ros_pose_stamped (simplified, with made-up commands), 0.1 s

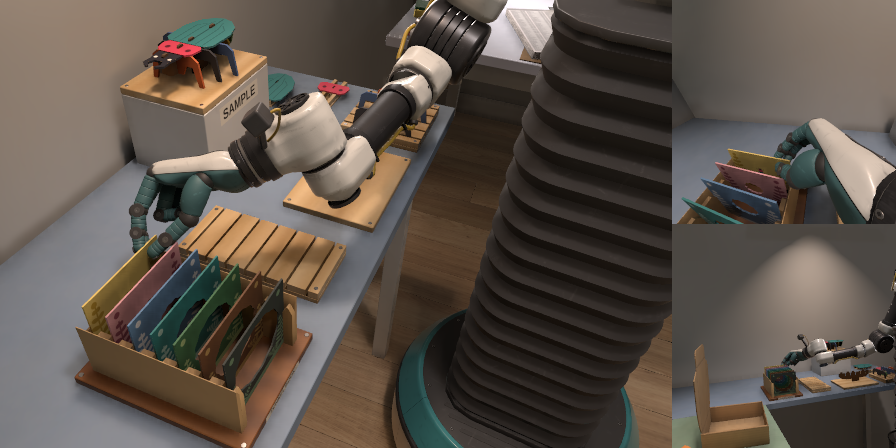R 543 -472 99, 73 -7 -68, 6 -98 16, 0, tips 14 41 124, 23 54 125, 6 53 124, -10 43 56, -22 42 51. Base. Camera 866 -88 540, -68 -32 -65, -46 89 4
pose: {position: {x: 0.5430, y: -0.4720, z: 0.0989}, orientation: {x: 0.915, y: 0.061, z: 0.395, w: 0.064}}
gripper: {position: 0.0000}
thumb: {thumb_x: 0.0143, thumb_y: 0.0412, thumb_z: 0.1235}
index: {index_x: 0.0232, index_y: 0.0544, index_z: 0.1250}
middle: {middle_x: 0.0064, middle_y: 0.0530, middle_z: 0.1245}
ring: {ring_x: -0.0102, ring_y: 0.0428, ring_z: 0.0560}
little: {little_x: -0.0219, little_y: 0.0421, little_z: 0.0513}
base: {forward: 0.0000, left: 0.0000, turn_left: 0.000}

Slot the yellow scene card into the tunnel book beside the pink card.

pose: {position: {x: 0.5433, y: -0.4717, z: 0.0991}, orientation: {x: 0.914, y: 0.061, z: 0.395, w: 0.064}}
thumb: {thumb_x: 0.0143, thumb_y: 0.0392, thumb_z: 0.1235}
index: {index_x: 0.0232, index_y: 0.0564, index_z: 0.1250}
middle: {middle_x: 0.0064, middle_y: 0.0550, middle_z: 0.1245}
ring: {ring_x: -0.0105, ring_y: 0.0423, ring_z: 0.0565}
little: {little_x: -0.0215, little_y: 0.0419, little_z: 0.0515}
base: {forward: 0.0001, left: 0.0001, turn_left: 0.000}
